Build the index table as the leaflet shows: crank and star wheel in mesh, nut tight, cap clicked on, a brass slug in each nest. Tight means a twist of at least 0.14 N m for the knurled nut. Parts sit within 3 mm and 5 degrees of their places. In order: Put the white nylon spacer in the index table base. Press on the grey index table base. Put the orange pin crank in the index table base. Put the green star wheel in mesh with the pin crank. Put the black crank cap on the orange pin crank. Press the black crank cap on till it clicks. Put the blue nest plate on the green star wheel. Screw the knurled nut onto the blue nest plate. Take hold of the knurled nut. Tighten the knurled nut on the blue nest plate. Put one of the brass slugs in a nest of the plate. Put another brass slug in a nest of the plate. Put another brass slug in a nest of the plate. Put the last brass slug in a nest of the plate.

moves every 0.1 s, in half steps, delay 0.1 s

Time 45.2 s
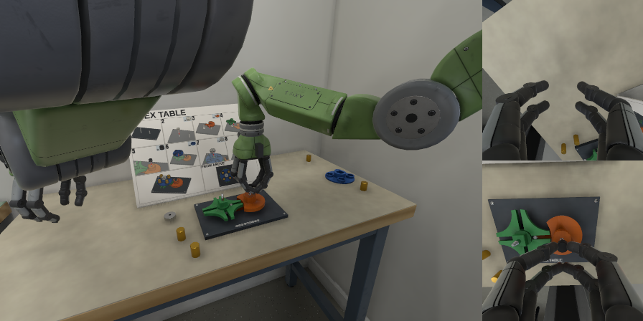C522 R506574383500600501594500535012t518486646i518514646m482505643r482495643e565518334 L399567352500600500514500599043t518530646i518470646m482470646r482530646e457513302

Ri500477489m500485492
Rt500515493r500514493
Ri500478490m500486493
Rr500513493
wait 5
R499504502
R499510502
R499512502
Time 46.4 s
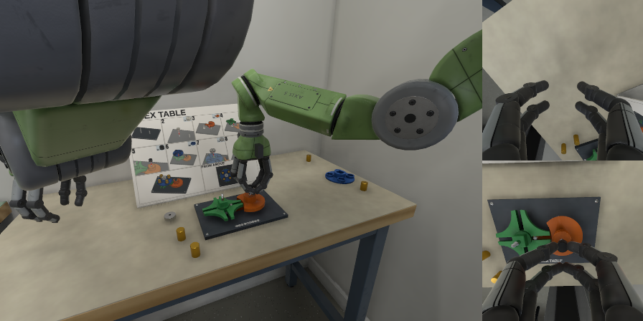C522 R505575383500600500594500535012t518486646i518514646m482505643r482495643e565518335 L399567352500600500514500599043t518530646i518470646m482470646r482530646e457513302

R500512500
R501512498
R503510500500500503500
hold
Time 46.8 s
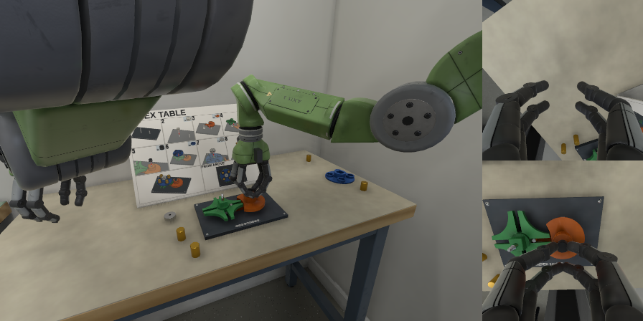C522 R505578384500600500594500535012t518486646i518514646m482505643r482495643e565519335 L399567352500600500514500599043t518530646i518470646m482470646r482530646e457513302

hold
R501500498t500511495i500484493m500489495r500510495
Rt500504498i500494498m500496498r500503498
Rt500499500i500501500m500501500r500499500
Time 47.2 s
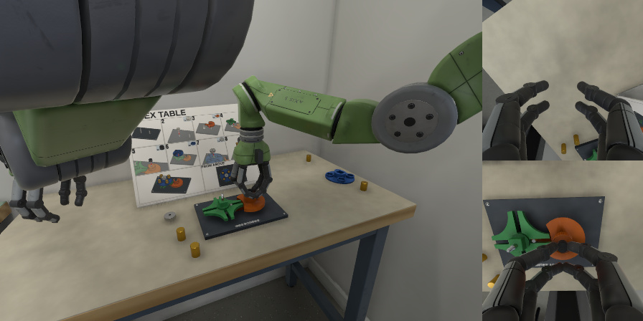C522 R505578384499600500594501535012t518486646i518514646m482506643r482494643e565519334 L399567352500600500514500599043t518530646i518470646m482470646r482530646e457513302

Rt500499500i500501500r500499500
Rt500498500i500501500m500502500r500499500
Rt500498500i500502500m500502500r500498500
Rt500494500i500505500m500508501r500492501
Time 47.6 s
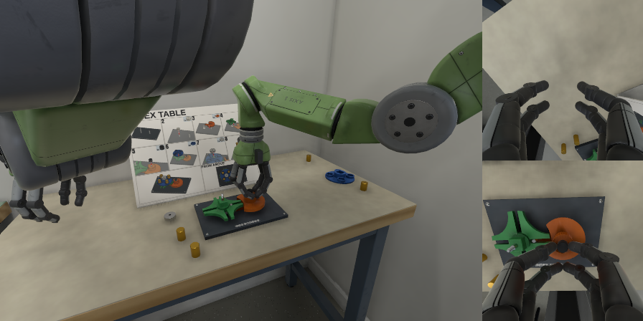C522 R505578384499600500594501535017t518484646i518517646m482508644r482492643e565519334 L399567352500600500514500599043t518530646i518470646m482470646r482530646e457513302

Rt500493500i500508500m500513502r500488502
Ri500506500m500512502r500488502
Rm500509502r500491502
Rm500505501
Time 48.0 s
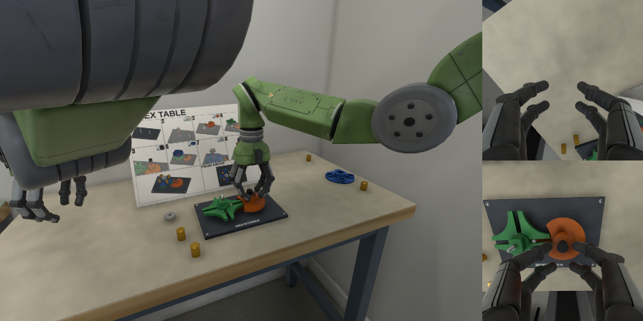C522 R505578384499600500594501535031t518477646i518523646m482519646r482481645e565519334 L399567352500600500514500599043t518530646i518470646m482470646r482530646e457513302

Rr500497501
R503498500m500502500
R506486499
R510476500r500499500
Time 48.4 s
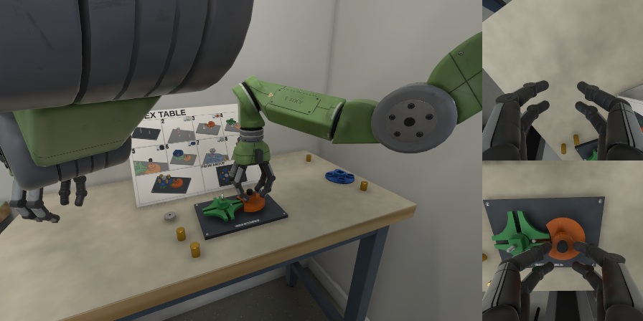C522 R505578384499600500594501535031t518477646i518524646m482523646r482477646e565519334 L399567352500600500514500599043t518530646i518470646m482470646r482530646e457513302

R525482504
R535492510
R527504509
R510510503
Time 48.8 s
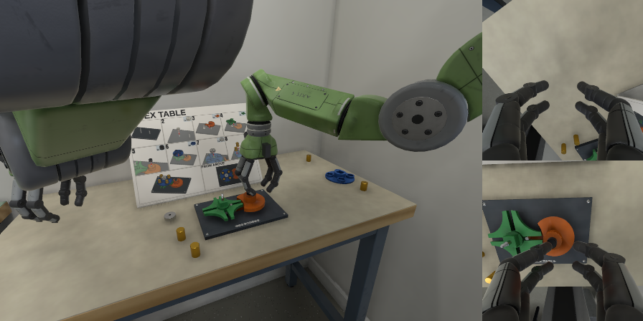C522 R510575385499600500594501535031t518477646i518524646m482523646r482477646e568518333 L399567352500600500514500599043t518530646i518470646m482470646r482530646e457513302

R503516500
R501518498t500500501
R503520500
R506518499t501498502
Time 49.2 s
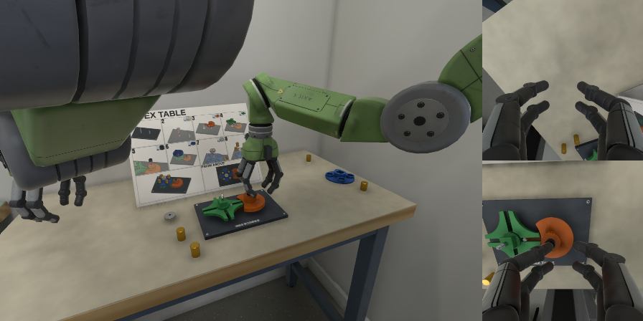C522 R510576385498600501593502535029t518479645i518524646m482523646r482477646e568519333 L399567352500600500514500599043t518530646i518470646m482470646r482530646e457513302

R507518501498500496500t501496502
R507516501t501495503
R507504501
R503492500t501495503
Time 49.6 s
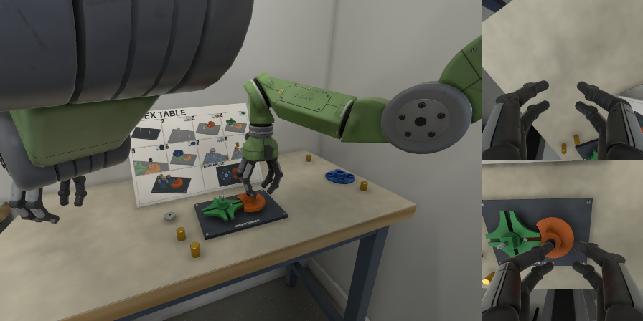C522 R510576385497600501593502536030t518479645i518524646m482523646r482477646e568519333 L399567352500600500514500599043t518530646i518470646m482470646r482530646e457513302

R493488497t501495502
R482490491t501498501
R477496487t500501499
R479502488t499503498
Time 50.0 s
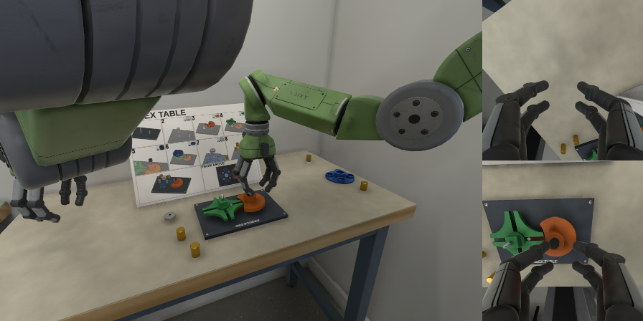C522 R508575385499600500593501536034t519474648i518524646m482523646r482477646e567518334 L399567353500600500514500599043t518530646i518470646m482470646r482530646e457513302

R488514493
R497524497
R500518500
hold
